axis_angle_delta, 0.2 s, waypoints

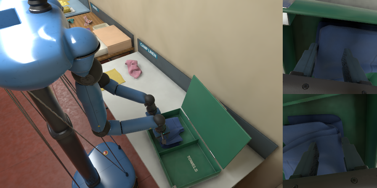R 400 -317 66, 19 0 -98, -95 25 -18, 45. L 432 -205 68, 11 -24 -97, 95 -26 17, 49. Base. Camera -37 -791 1111, 37 61 -70, 83 -56 -4

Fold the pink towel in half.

right position: 0.8 -0.1 5.4; gripper: 6.0
left position: 1.3 1.5 5.8; gripper: 6.0
